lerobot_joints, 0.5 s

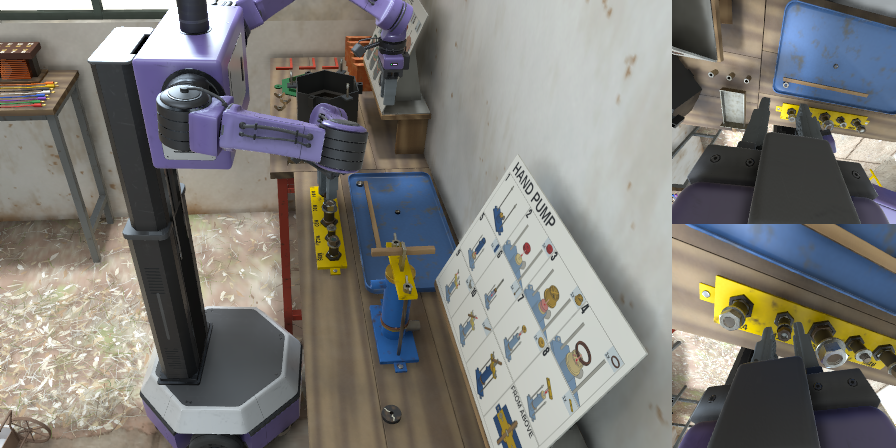R joints 84 10 69 106 -78 -84 88, 333 47 59, 0 0 -100, 59 -81 0, 26. L joints 115 48 70 106 -43 -101 91, 486 187 270, 0 0 -100, 9 -100 0, 36. Torso joints 809. Base. Camera 339 -1198 931, 1 79 -62, 100 0 2
{"right_j1.pos": 84.1, "right_j2.pos": 9.5, "right_j3.pos": 69.0, "right_j4.pos": 106.2, "right_j5.pos": -78.3, "right_j6.pos": -83.9, "right_j7.pos": 88.3, "right_grip.pos": 28, "left_j1.pos": 114.7, "left_j2.pos": 48.0, "left_j3.pos": 69.8, "left_j4.pos": 106.4, "left_j5.pos": -43.4, "left_j6.pos": -101.2, "left_j7.pos": 91.3, "left_grip.pos": 39, "t1.pos": 809.4, "forward.pos": 0.0, "left.pos": 0.0, "turn_left.pos": 0.0}

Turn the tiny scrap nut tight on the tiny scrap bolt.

{"right_j1.pos": 79.4, "right_j2.pos": 11.2, "right_j3.pos": 73.0, "right_j4.pos": 106.2, "right_j5.pos": -79.8, "right_j6.pos": -89.1, "right_j7.pos": 14.0, "right_grip.pos": 28, "left_j1.pos": 114.7, "left_j2.pos": 48.0, "left_j3.pos": 69.8, "left_j4.pos": 106.4, "left_j5.pos": -43.3, "left_j6.pos": -101.3, "left_j7.pos": 91.3, "left_grip.pos": 39, "t1.pos": 808.7, "forward.pos": 0.1, "left.pos": 0.0, "turn_left.pos": 0.0}
